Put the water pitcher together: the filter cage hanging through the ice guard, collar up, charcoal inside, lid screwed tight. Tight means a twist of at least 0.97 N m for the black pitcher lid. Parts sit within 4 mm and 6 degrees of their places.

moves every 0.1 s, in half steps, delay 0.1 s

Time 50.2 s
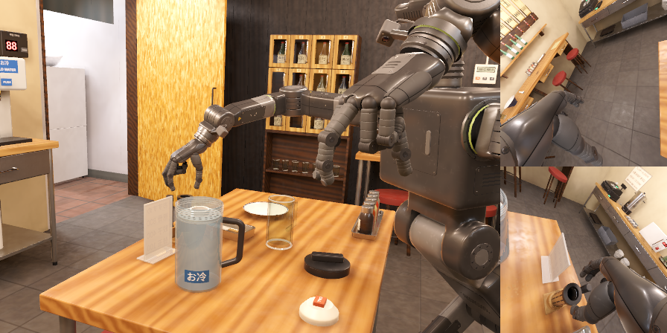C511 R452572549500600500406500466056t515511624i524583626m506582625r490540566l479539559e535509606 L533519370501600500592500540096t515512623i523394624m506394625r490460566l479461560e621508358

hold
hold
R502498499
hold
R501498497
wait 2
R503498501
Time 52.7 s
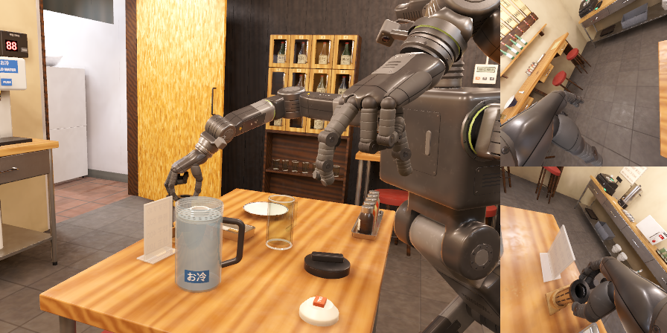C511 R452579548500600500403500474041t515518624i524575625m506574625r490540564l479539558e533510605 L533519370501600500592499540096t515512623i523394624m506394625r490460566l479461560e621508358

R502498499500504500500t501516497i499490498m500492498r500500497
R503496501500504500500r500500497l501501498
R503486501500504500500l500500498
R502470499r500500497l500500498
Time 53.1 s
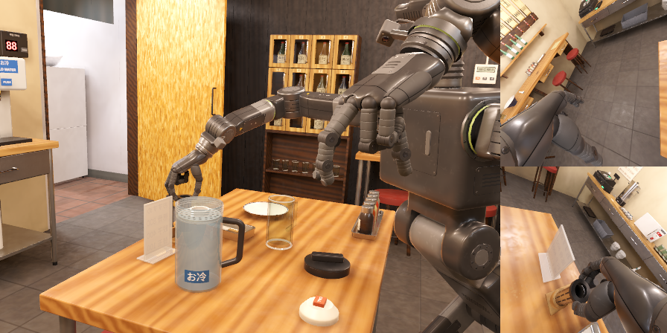C511 R453579548500600500403500477041t515518624i524574625m506573625r490540561l479540555e533510605 L533519370501600500592499540096t515512623i523394624m506394625r490460566l479461560e621508358

R500442500
R500418500t502516497r500501497l500501498
R502398499
R505388496
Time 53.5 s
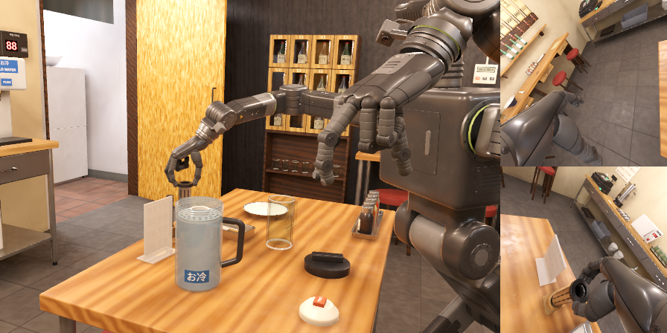C511 R452564548500600500403500477040t515518624i524574625m506573625r490541558l478541553e535507606 L533519370501600500592499540096t515512623i523394624m506394625r490460566l479461560e621508358

R506384493r500501499l500501498e503464497
R507386486500498500500e498462490
R510394464e489460481
R518412443502496499500r500501499
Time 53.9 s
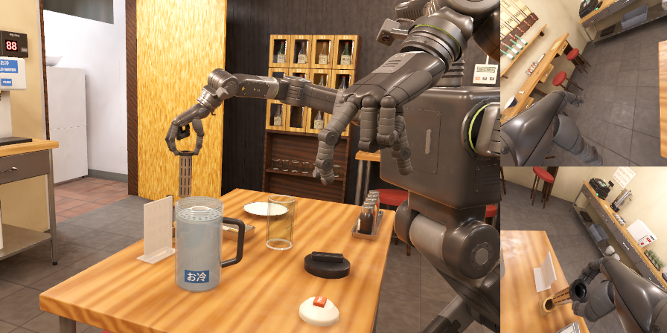C511 R454541545500600500403500476040t515518624i524574625m506573625r490542557l478541551e535499605 L533519371501600500592499540096t515512623i523394624m506394625r490460566l479461560e621508358

R524430418500496500500
R530456402500496500500
R533470394500494500500
R534472392500494500500e467466443
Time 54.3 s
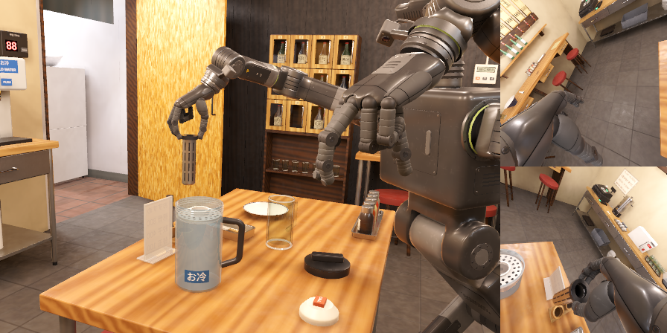C511 R459530525500600500404500473040t515518624i524574625m506573625r490542556l478542551e528493596 L533519370501600500592499540096t515512623i523394624m506394625r490460566l479461560e621508358

R534476394500494500500e469462437
R534480394500494500500
R534482394500494500500
R534488394497494499500
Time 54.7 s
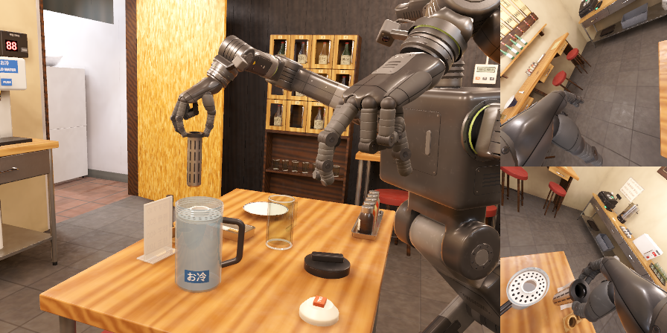C511 R466526502500600501405500469040t515518624i524574625m506573625r490542556l478542551e522486582 L533519370501600500592500540096t515512623i523394624m506394625r490460566l479461560e621508358

R530502407497496499500
R526514422498496501500
R516520453
R507522481e495500485
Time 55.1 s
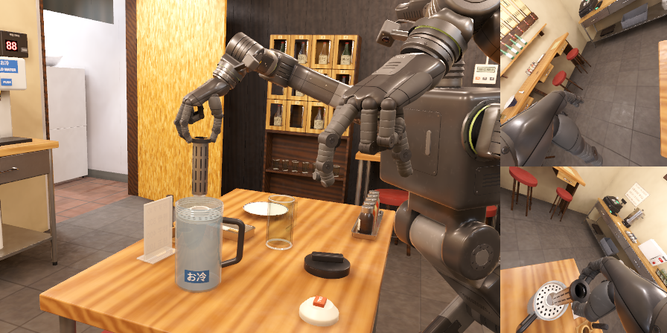C511 R471528486500600500406500466040t515518624i524574625m506573625r490542556l478542551e518484571 L533519370501600500592499540096t515512623i523394624m506394625r490460566l479461560e621508358

R503516501
hold
hold
hold
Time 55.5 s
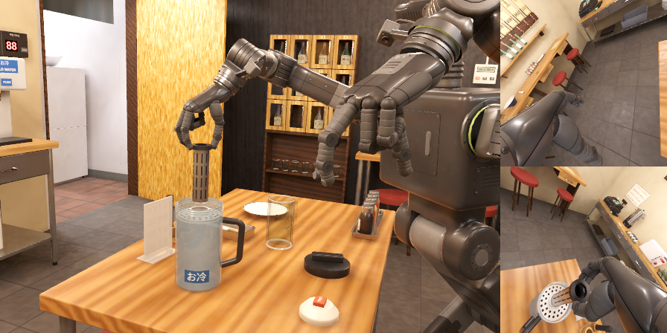C511 R471531485500600500406500466040t515518624i524574625m506573625r490542556l478542551e518484571 L533519370501600500592500540096t515512623i523394624m506394625r490460566l479461560e621508358

hold
Rt500516497i499491499r499501499
hold
R501498506
hold
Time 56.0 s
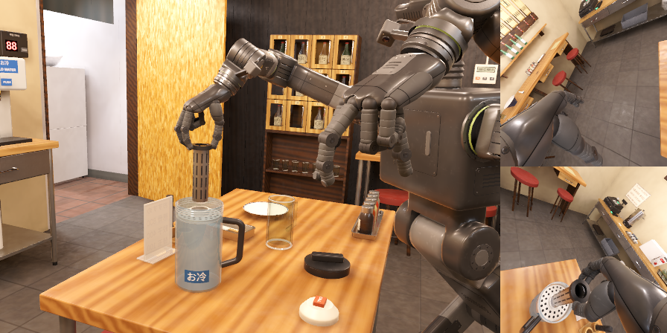C511 R471531485500600500406500466040t514518624i524574626m506573625r490543556l478542551e518484571 L533519370501600500592499540096t515512623i523394624m506394625r490460566l479461560e621508358

hold
hold
hold
R501502502
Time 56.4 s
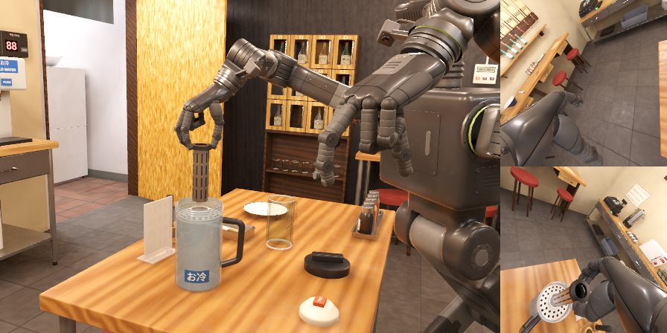C511 R471531486500600500406500466040t514518624i524574626m506573625r489543556l478542551e518484571 L533519370501600500592499540096t515512623i523394624m506394625r490460566l479461560e621508358

R499508503499500498500
R499510503
R502510504t502516497
R502508504498500501500
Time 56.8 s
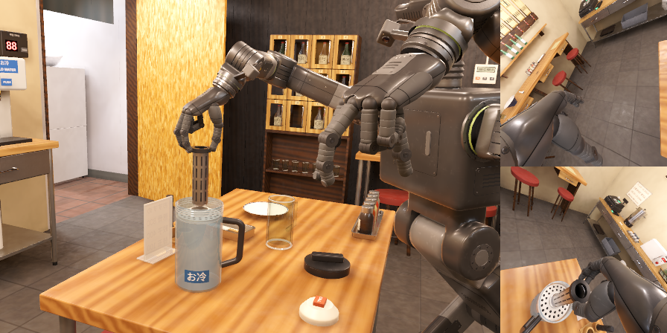C511 R471533486501600499406500466040t514518624i524574626m506573625r489543556l478542551e517485571 L533519370501600500592499540096t515512623i523394624m506394625r490460566l479461560e621508358

R502508504
R501508502
R501508502
R501508502
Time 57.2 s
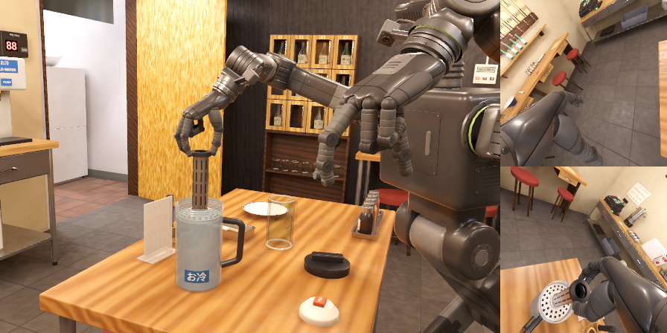C511 R471535486500600499406500466040t514518624i524574626m506573625r489543556l478542551e517486571 L533519370501600500592499540096t515512623i523394624m506394625r490460566l479461560e621508358

R501510502
hold
hold
hold
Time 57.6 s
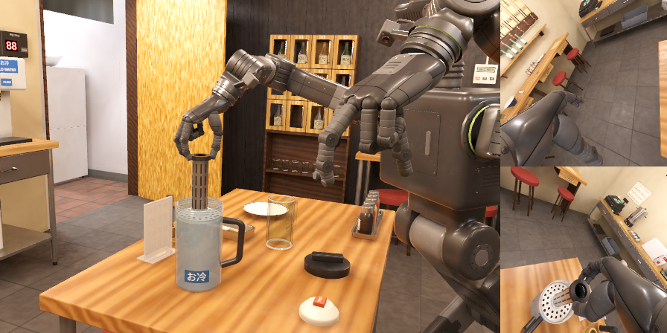C511 R471537486500600499406500466040t514518624i524574626m506573625r489543556l478542551e517487571 L533519370501600500592499540096t515512623i523394624m506394625r490460566l479461560e621508358

R502510504
R502526504
R502552504
R503570503
R503586503
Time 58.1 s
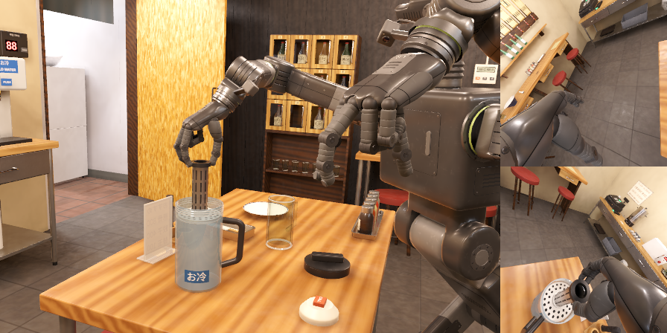C511 R471545486500600499406500466040t514518624i524574626m506573625r489543556l478542551e515492571 L533519370501600500592499540096t515512623i523394624m506394625r490460566l479461560e621508358

R502586504
R502576504t503516497
R501558502e494522496
R503538501
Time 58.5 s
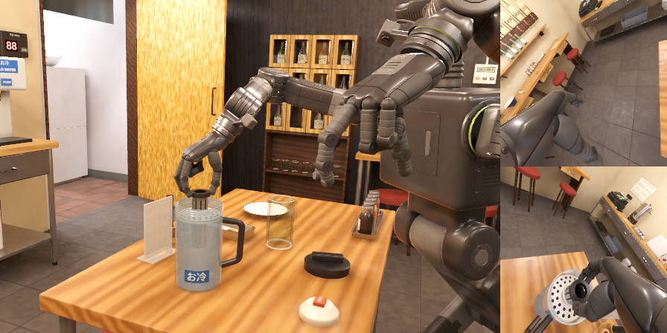C511 R471561486500600499406500466041t515518624i524574626m506573625r489543556l478542551e513499571 L533519370501600500592499540096t515512623i523394624m506394625r490460566l479461560e621508358

R503522501t501512498i500493499m500495499
R502512504t500504500i500498500m500498500
R502506504t499500500i500501500m500501500
Rt500499500i499501500m500501500
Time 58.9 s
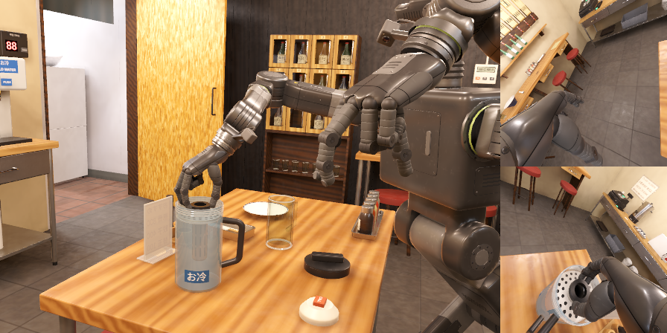C511 R471566486500600499406500466042t515517624i524575626m506574626r489543556l478542551e513500570 L533519370501600500592499540096t515512623i523394624m506394625r490460566l479461560e621508358

Rt500499500i499502500m500502500
Rt500498500i500502500m500503500
Rt500496500i500504500m500504500
R501498502t500497500r500500501
Rt500499500r500499502l500499501
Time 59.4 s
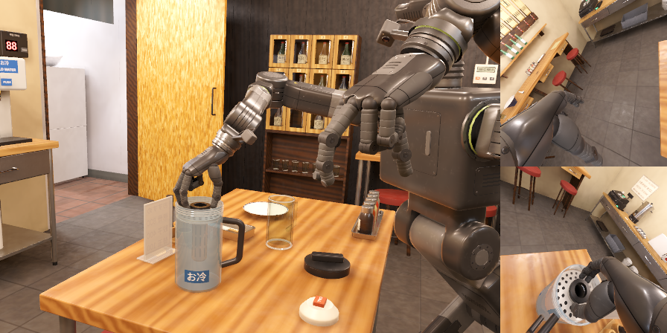C511 R471567486500600499406500466050t515513624i524579626m506578625r489543556l478542551e513500570 L533519370501600500592499540096t515512623i523394624m506394625r490460566l479461560e621508358

R501490502r500498506l501498505
R501478502t500501500m500501500
R498460510t500506500i500494500m500495500r500499508l501499507
R491442524500504500500
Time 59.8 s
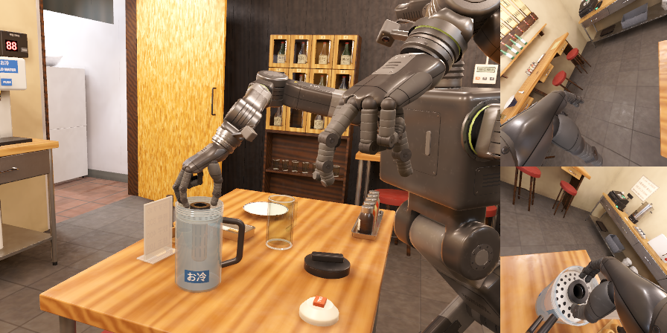C511 R471563486500600499406500466049t515515624i524579626m506578625r490541562l479539556e514498571 L533519370501600500592499540096t515512623i523394624m506394625r490460566l479461560e621508358

R479450550500510500500i500494500m500495500
R466478580500516500500t500504500i500494500m500495500
R457506602500518500500t500504500
R454518610500520500500t500504500e522514558
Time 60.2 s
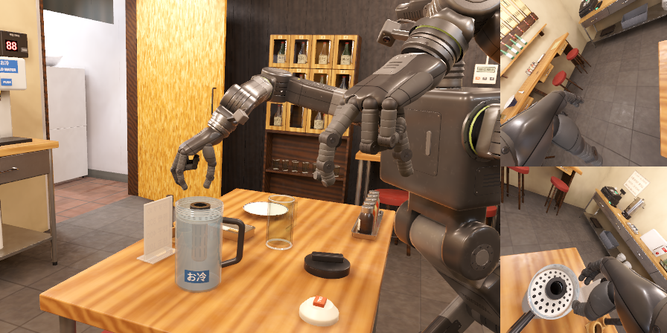C511 R464557500500600499403500476035t515521625i524571626m506571625r490541566l479539559e518498581 L533519370501600500592500540096t515512623i523394624m506394625r490460566l479461560e621508358

R454520610502520499500t500503499i500497499m500498499e524512553
R456518604502520499500t500502500i500500499m500499500e523512545
R454520605500520500500e525516544
R454520605501520502500
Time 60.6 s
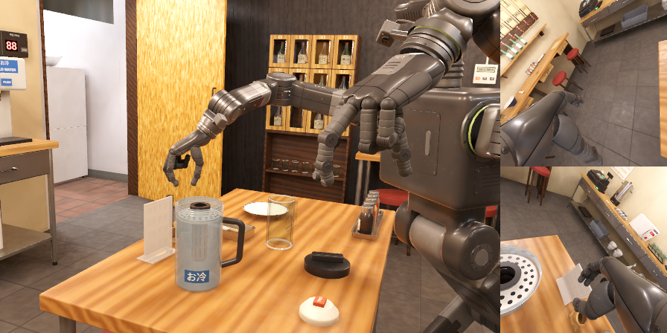C511 R454562523501600499401501490031t516524624i524569625m506569625r490541566l479539559e523501591 L533519370501600500592499540096t515512623i523394624m506394625r490460566l479461560e621508358

R454522605501520502500
R455524607501520502500
R460528598500518500500
R464532585502516499500
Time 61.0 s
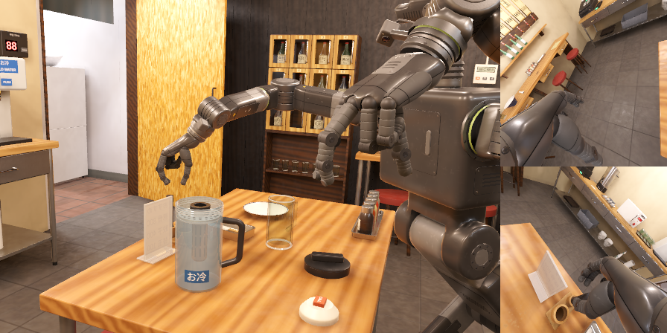C511 R445567544500600499400500504031t516524625i524570625m506569625r490541566l479539559e526505597 L533519370501600500592499540096t515512623i523394624m506394625r490460566l479461560e621508358

R471530566503514501500
R481522544501510502500
R491512524
R498502510
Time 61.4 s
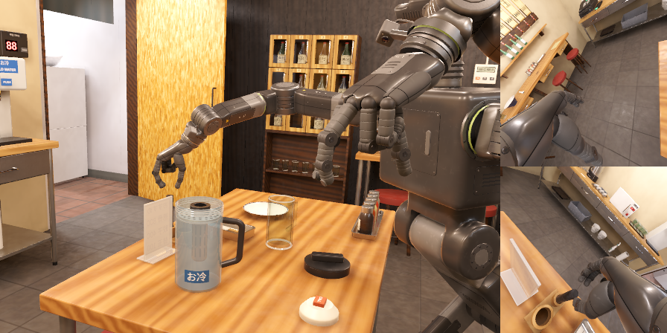C511 R440573554500600500401500511031t516524625i524570625m506569625r490541566l479539559e527507598 L533519370501600500592499540096t515512623i523394624m506394625r490460566l479461560e621508358

hold
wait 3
R502498499
R504498498
hold
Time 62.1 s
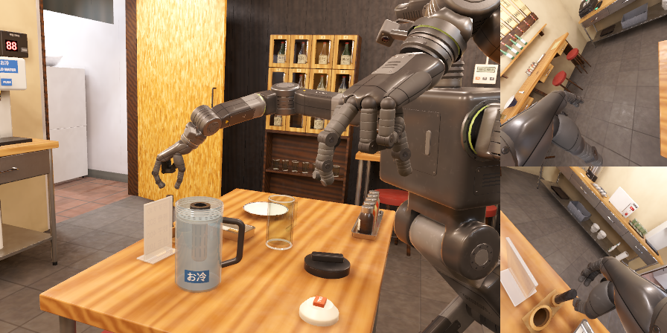C511 R440573554500600500401500511031t516524625i524570625m506569625r490541566l479539559e527507598 L533519370501600500592499540096t515512623i523394624m506394625r490460566l479461560e621508358

R502496499
hold
hold
R503506501
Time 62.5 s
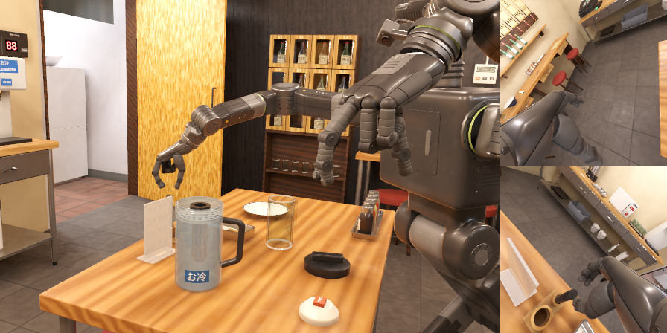C511 R440573554500600500401500511031t516524625i524570625m506569625r490541566l479539559e527507598 L533519370501600500592499540096t515512623i523394624m506394625r490460566l479461560e621508358

R503516501
R503528501
R503532501e496506495
R503528501e496506495
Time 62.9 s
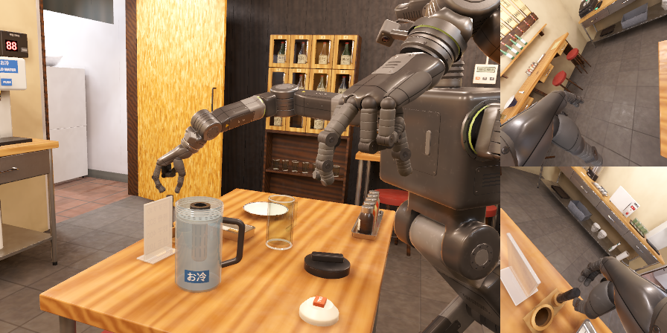C511 R440578554500600500401500511031t516524625i524570625m506569625r490541566l479539559e526509598 L533519370501600500592499540096t515512623i523394624m506394625r490460566l479461560e621508358

R503520501t499503500i500498501m500497500e496504495
R503512501500498500500t499505500i500496501m500495500
R501502502500496500500t500505500i500495500m500495500
R501498502500496500500t500505500i500493500m500495500
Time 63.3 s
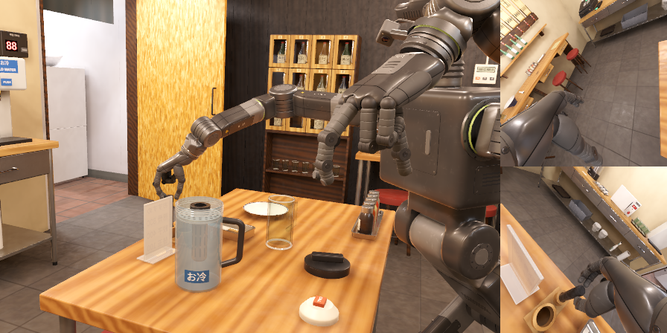C511 R440581554500600500400500510023t515528625i524566626m506565625r490541566l479539559e526509597 L533519370501600500592499540096t515512623i523394624m506394625r490460566l479461560e621508358

R503496501500496500500t500505500i500493500m500495500
R502496499500496500500t500504500i500494500m500495500
R502496499500494500500t500500499i500498500m500494500
R501498502500494500500t501505499i499496499m500498499
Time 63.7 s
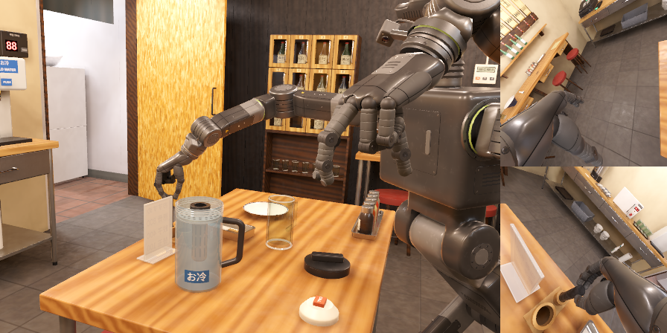C511 R440581554500600500400500507016t515530625i524561626m506561626r490541566l479539559e526509597 L533519370501600500592499540096t515512623i523394624m506394625r490460566l479461560e621508358

R501498502500494500500t501512497i499494498m500497498r500500498l500500499
Rt501515496i499494498m500497497r500500497l501500497
R502498499498496501500
R503498501501494502500i499492498m500494498r500500497l501501497
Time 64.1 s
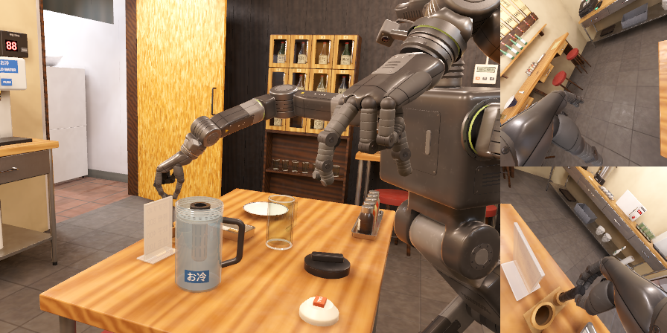C511 R440581554500600500400500503014t515532624i524561626m506561625r490541563l479539557e527509598 L533519370501600500592499540096t515512623i523394624m506394625r490460566l479461560e621508358

R503496501501494502500r500500497
R503486501l500500498
R503472501t502513496i498492497m499493497r500500497l500500498
R503448501t502514496l500500498
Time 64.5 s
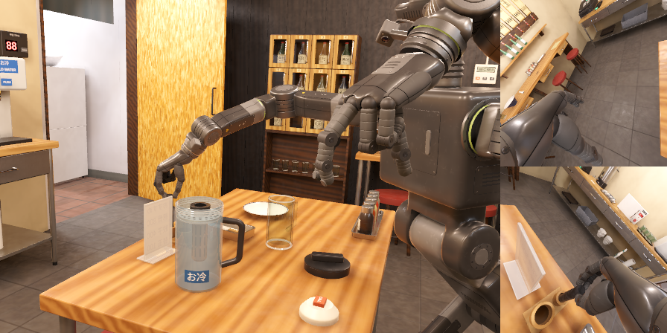C511 R440579554500600500400500500014t514531624i525560626m507561626r490541560l479540554e527509599 L533519370501600500592499540096t515512623i523394624m506394625r490460566l479461560e621508358

R502426499r500501497l500501498
R505406491r500501497l500501498
R508398485t503515495i498492497
R511392477r500501498l500501499
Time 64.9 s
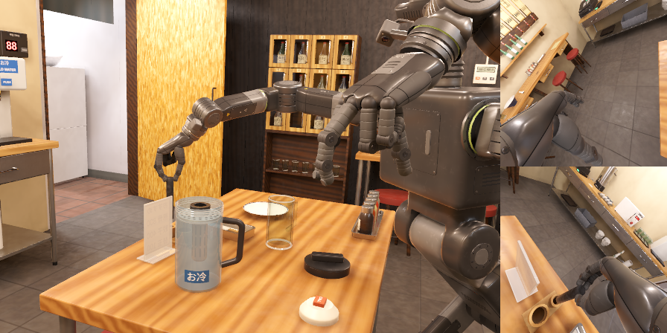C511 R441561553499600500400499500014t515531624i524560626m506560625r490541557l478541552e529504600 L533519370501600500592499540096t515512623i523394624m506394625r490460566l479461560e621508358

R514394469t503516495i498491497m500493497l500501499e503458492
R519398460r500501499
R525408449499498498500t502517495i498490497r500501499
R532426432
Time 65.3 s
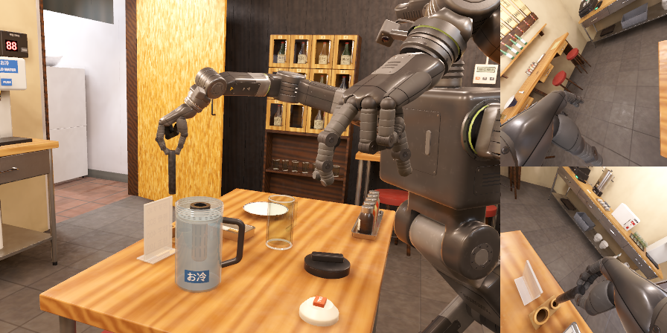C511 R444541545500600500400500500014t515532624i524561626m506560625r490542556l478542551e529496598 L533519370501600500592499540096t515512623i523394624m506394625r490460566l479461560e621508358

R537446419
R541462408502498499500
R546472404e480470456
R546476404500498500500e480468452
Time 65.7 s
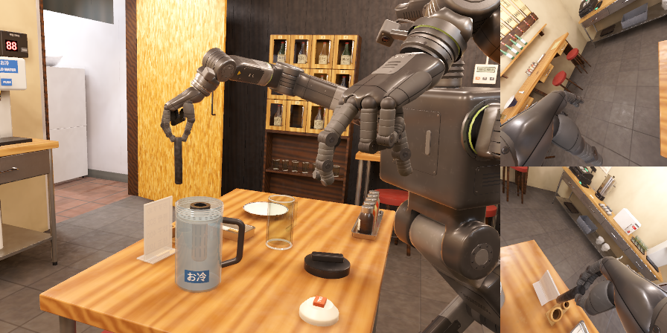C511 R453533526500600500400500499014t515532624i524561626m506560625r490543556l478542551e525490590 L533519370501600500592499540096t515512623i523394624m506394625r490460566l479461560e621508358

R546476404e482470451
R546478404500498500500e480470443
R544482405500498500500e480472439
R544482405e481476436
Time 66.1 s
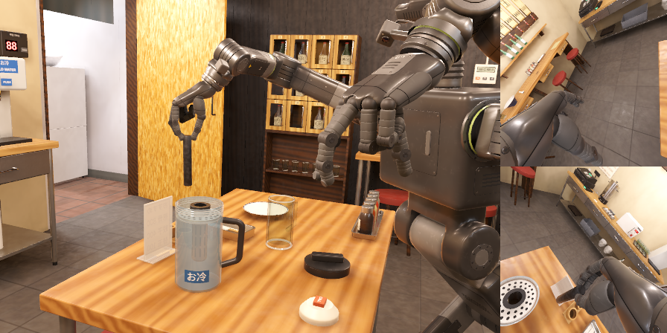C511 R462528506500600500400500497014t515532624i524561626m506560625r490543556l478542551e521484579 L533519370501600500592499540096t515512623i523394624m506394625r490460566l479461560e621508358

R547488406499498498500e484476432
R541498417499498498500
R532506432
R521516459498498501500
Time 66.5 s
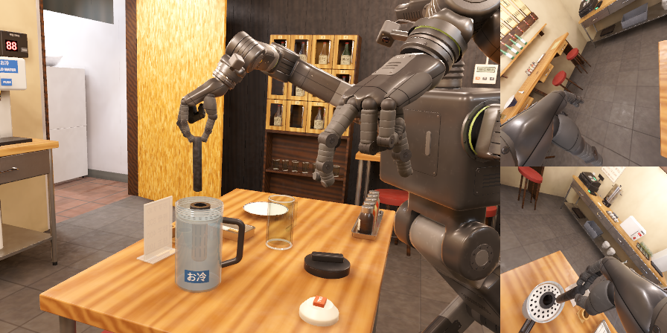C511 R470528488500600500400500496014t515532624i524561626m506560625r490543556l478542551e518480565 L533519370501600500592499540096t515512623i523394624m506394625r490460566l479461560e621508358

R510518484
R504512498
hold
hold
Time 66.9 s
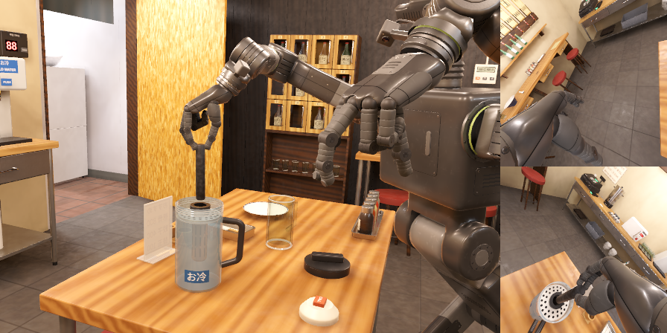C511 R471531485500600500400500496014t515532624i524561626m506560625r490543556l478542551e517481564 L533519370501600500592500540096t515512623i523394624m506394625r490460566l479461560e621508358

hold
hold
hold
R501498506
R499498507
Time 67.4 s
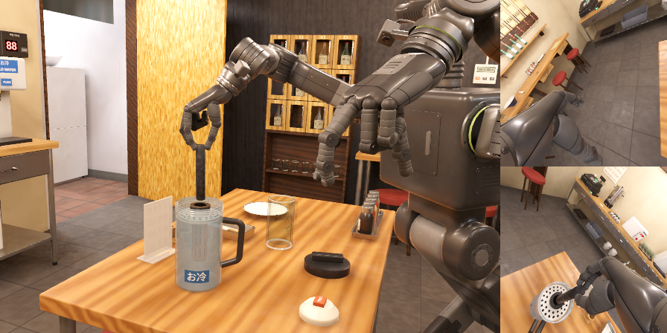C511 R471531485500600500400500496014t515532624i524561626m506560625r490543556l478542551e517481564 L533519370501600500592499540096t515512623i523394624m506394625r490460566l479461560e621508358

hold
hold
hold
R503506503
R505516502498500501500
